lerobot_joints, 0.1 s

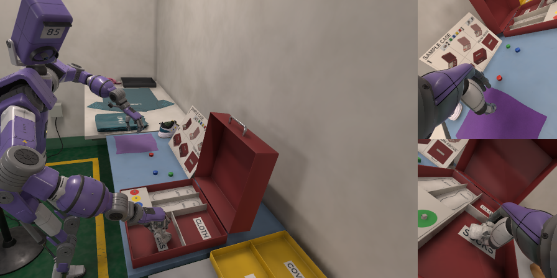R joints 44 78 -61 85 101 -6 -23, 467 -454 51, 21 3 -98, 96 17 22, 11, tips 15 34 124, 24 60 125, 6 61 125, -10 43 56. L joints 65 79 -70 117 64 -38 15, 426 275 133, 0 0 -100, -87 50 0, 40, tips 15 -19 124, 23 -75 126, 6 -74 125, -10 -41 66. Torso joints 493. Base. Camera 351 -1182 806, 32 84 -44, 95 -31 10
{"right_j1.pos": 43.7, "right_j2.pos": 77.5, "right_j3.pos": -61.5, "right_j4.pos": 84.7, "right_j5.pos": 101.1, "right_j6.pos": -6.0, "right_j7.pos": -23.0, "right_grip.pos": 12, "right_thumb_x.pos": 15.4, "right_thumb_y.pos": 34.4, "right_thumb_z.pos": 123.9, "right_index_x.pos": 24.0, "right_index_y.pos": 60.4, "right_index_z.pos": 125.4, "right_middle_x.pos": 6.4, "right_middle_y.pos": 60.7, "right_middle_z.pos": 124.7, "right_ring_x.pos": -9.9, "right_ring_y.pos": 42.9, "right_ring_z.pos": 55.6, "left_j1.pos": 65.5, "left_j2.pos": 78.5, "left_j3.pos": -70.2, "left_j4.pos": 116.9, "left_j5.pos": 63.9, "left_j6.pos": -38.4, "left_j7.pos": 14.6, "left_grip.pos": 42, "left_thumb_x.pos": 15.3, "left_thumb_y.pos": -19.4, "left_thumb_z.pos": 124.4, "left_index_x.pos": 23.4, "left_index_y.pos": -74.6, "left_index_z.pos": 125.7, "left_middle_x.pos": 6.2, "left_middle_y.pos": -74.5, "left_middle_z.pos": 125.5, "left_ring_x.pos": -9.8, "left_ring_y.pos": -40.7, "left_ring_z.pos": 65.7, "t1.pos": 493.4, "forward.pos": 0.0, "left.pos": 0.0, "turn_left.pos": 0.0}

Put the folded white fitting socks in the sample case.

{"right_j1.pos": 20.8, "right_j2.pos": 73.8, "right_j3.pos": -36.9, "right_j4.pos": 84.5, "right_j5.pos": 117.5, "right_j6.pos": -5.5, "right_j7.pos": -46.2, "right_grip.pos": 0, "right_thumb_x.pos": 17.5, "right_thumb_y.pos": 54.4, "right_thumb_z.pos": 116.5, "right_index_x.pos": 22.1, "right_index_y.pos": 49.5, "right_index_z.pos": 121.7, "right_middle_x.pos": 5.5, "right_middle_y.pos": 52.3, "right_middle_z.pos": 121.3, "right_ring_x.pos": -9.9, "right_ring_y.pos": 42.0, "right_ring_z.pos": 56.2, "left_j1.pos": 65.4, "left_j2.pos": 78.5, "left_j3.pos": -70.2, "left_j4.pos": 116.9, "left_j5.pos": 63.8, "left_j6.pos": -38.4, "left_j7.pos": 14.7, "left_grip.pos": 42, "left_thumb_x.pos": 15.2, "left_thumb_y.pos": -19.6, "left_thumb_z.pos": 124.4, "left_index_x.pos": 24.0, "left_index_y.pos": -75.3, "left_index_z.pos": 125.4, "left_middle_x.pos": 6.7, "left_middle_y.pos": -74.6, "left_middle_z.pos": 125.3, "left_ring_x.pos": -9.8, "left_ring_y.pos": -40.6, "left_ring_z.pos": 65.5, "t1.pos": 493.6, "forward.pos": -0.1, "left.pos": 0.1, "turn_left.pos": 0.0}
